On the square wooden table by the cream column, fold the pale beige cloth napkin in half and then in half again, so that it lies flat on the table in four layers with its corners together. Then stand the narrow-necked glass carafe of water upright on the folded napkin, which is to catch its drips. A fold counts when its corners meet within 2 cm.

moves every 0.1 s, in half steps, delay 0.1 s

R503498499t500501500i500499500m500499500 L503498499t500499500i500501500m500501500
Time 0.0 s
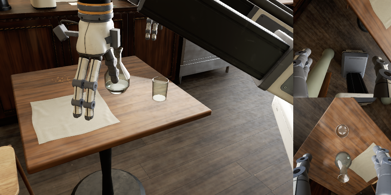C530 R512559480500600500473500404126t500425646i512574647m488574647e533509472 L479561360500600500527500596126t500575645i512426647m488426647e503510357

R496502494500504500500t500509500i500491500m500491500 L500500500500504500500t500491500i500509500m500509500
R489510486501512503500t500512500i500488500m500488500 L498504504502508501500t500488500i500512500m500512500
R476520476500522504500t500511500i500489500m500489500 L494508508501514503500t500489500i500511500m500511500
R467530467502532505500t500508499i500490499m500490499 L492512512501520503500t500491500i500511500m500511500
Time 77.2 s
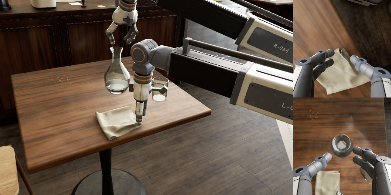C530 R478571484479591535585500552045t500468645i512530647m488531646e514523457 L500621428496600506493506400034t500526645i512475647m488474647e523561409

hold
hold
hold
L500498500500494500500t500509501i500491500m500492500
L497498501498484499500t500511501i500489500m500489500
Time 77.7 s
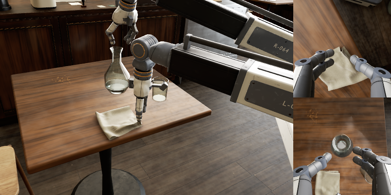C530 R478571484479591535585500552045t500468645i512530647m488531646e514523457 L500618428496600506493506400034t500526645i512475647m488475647e523558410

L495500502499474497500t500510500
L494502504499468497500
L493502506501464498500
L493502506501464498500
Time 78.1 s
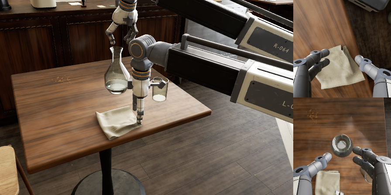C530 R478571484479591535585500552045t500468645i512530647m488531646e514523457 L499619428497600505509505401054t500537646i512465647m488465647e521559411

L491502505499464497500
L491502505499464497500
L493502506498464499500
L493502506500466500500
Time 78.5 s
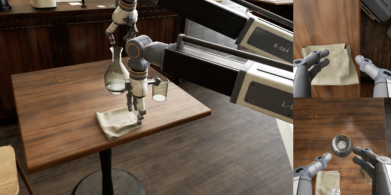C530 R478571484479591535585500552045t500468645i512530647m488531646e514523457 L496620430498600504537505407056t500537645i512465647m488464647e519560413

L493500506501470498500
L496500505501474498500
L497500503498480499500
L499500502500486500500
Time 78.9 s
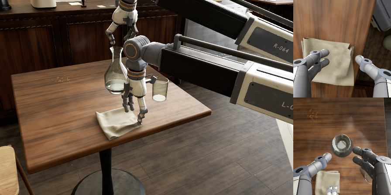C530 R478571484479591535585500552045t500468645i512530647m488531646e514523457 L495621431498600503556504417056t500537645i512465647m488464647e517560414

L499508502500492500500
L499520502
L498524504
L497520505
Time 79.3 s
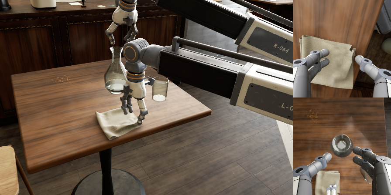C530 R478571484479591535585500552045t500468645i512530647m488531646e514523457 L494624432498600503560503420056t500537645i512465647m488464647e516562415

L497514505
L497510505
L498506504
L500504500
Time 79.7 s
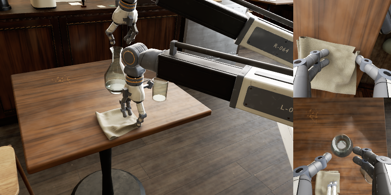C530 R478571484479591535585500552045t500468645i512530647m488531646e514523457 L493627433498600503560503420056t500537645i512465647m488464647e516566417

hold
hold
hold
L500500500
L499506502498500499500
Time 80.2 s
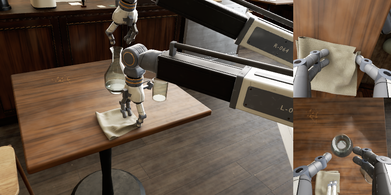C530 R478571484479591535585500552045t500468645i512530647m488531646e514523457 L493628433498600503560503420056t500537645i512464647m488464647e515566417

L499508502
Li500499500
Lt500499500m500499500
hold
Li500498500m500498500
hold
Lt500498501
L499506502t500495500i500503500m500503500
L498504504m500504500
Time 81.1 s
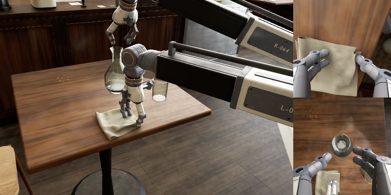C530 R478570484479591535585500552045t500468645i512530647m488531646e514523457 L493628433498600502560502420056t500538645i512465646m488465646e515567417

L497504505t500497500i500501501m500502500
L497502505t500493499i500504500m500505500
L497502505t500489498i500507499m500508499
Lt500488498i500508499m500508499
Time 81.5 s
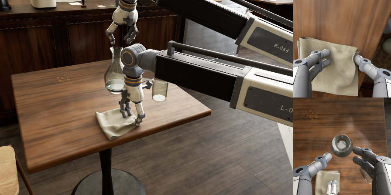C530 R478570484479591535585500552045t500468645i512530647m488531646e514523457 L492628434498600502560502420049t500534645i512468646m488468646e514567418

Lm500506499
Lt500497500m500504500
Lt500500501i500502501
Lt500502501
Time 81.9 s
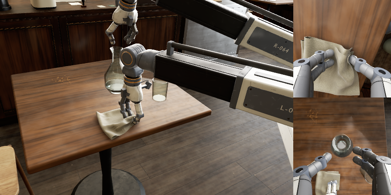C530 R478570484479591535585500552045t500468645i512530647m488531646e514523457 L492629435498600502560503420031t500523644i512476645m488476645e514567419

Lt500502501m500500501
Li500500501m500500501
hold
Lt500501501
hold
L499500502
L497500505
L497500505
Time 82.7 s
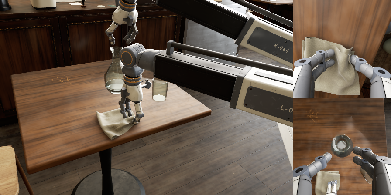C530 R478570484479591535585500552045t500468645i512530647m488531646e514523457 L492628435498600502560503420032t500525645i512476646m488476646e514567419

L497498505
L497498505
hold
hold
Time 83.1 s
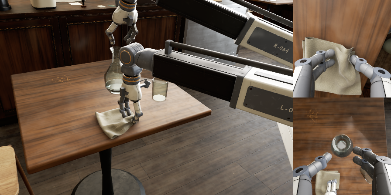C530 R478571484479591535585500552045t500468645i512530647m488531646e514523457 L491628436498600502560503420032t500526645i512477646m488476646e513567420

Li500497501m500497501
Li500493501m500494501
hold
Li500494500m500494500
Li500494500m500495500
Li500494500m500494500
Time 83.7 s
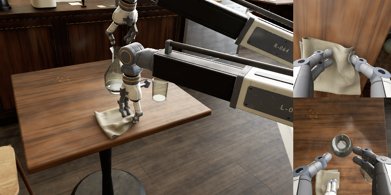C530 R478570484479591535585500552045t500468645i512530647m488531646e514523457 L491628436498600502560503420036t500526645i512472646m488473647e513566420

Lm500495500
hold
hold
hold
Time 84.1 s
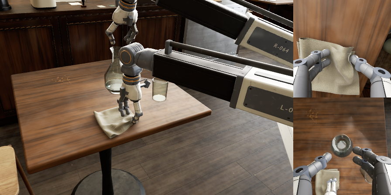C530 R478570484479591535585500552045t500468645i512530647m488531646e514523457 L491628436498600502560503420042t500526645i512467646m488467647e513567420

L503492499
L503484499
L501474498
L501464498
L501454498
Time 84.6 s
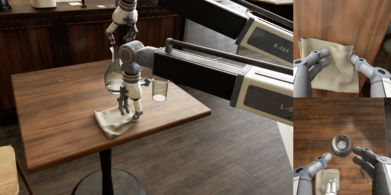C530 R478571484479591535585500552045t500468645i512530647m488531646e514523457 L491627436498600502560503420043t500526645i512466646m488466647e513565420

L503458499
L503476499
hold
hold
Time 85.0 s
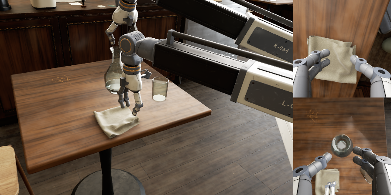C530 R478570484479591535585500552045t500468645i512530647m488531646e514523457 L491619436498600502560503420043t500526645i512466646m488466647e513559420

L503498497500506500500t500495500i500506500m500506500
L507498494502514501500i500512500m500512500
L510498492501524503500t500495500m500512500
L512500488501530503500t500495500i500512500m500512500
